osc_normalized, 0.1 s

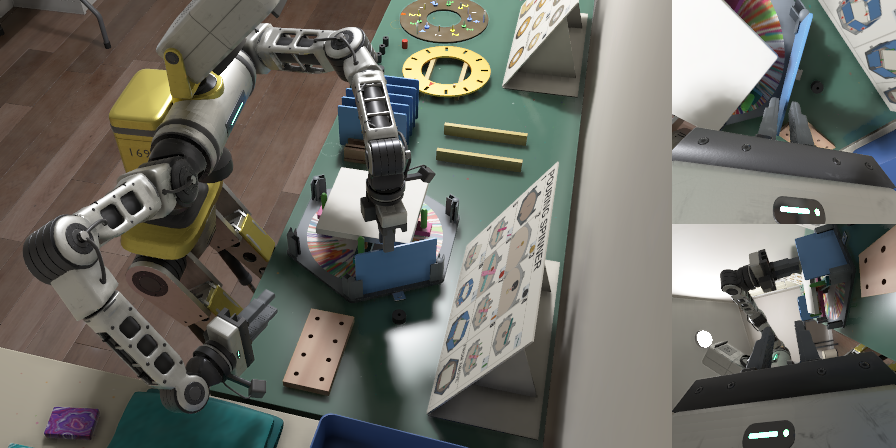R 267 -372 191, 39 92 0, 0 0 -100, 30. L 433 -144 142, 0 0 -100, 44 -90 0, 16. Base. Camera 611 -1177 1227, -18 69 -70, 98 21 -5

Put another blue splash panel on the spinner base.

[0.000, 0.000, 0.000, 0.000, 0.000, 0.000, 0.45, -0.028, 0.107, 0.081, 0.001, 0.000, -0.028, 0.71, 0.000, 0.000, 0.000]
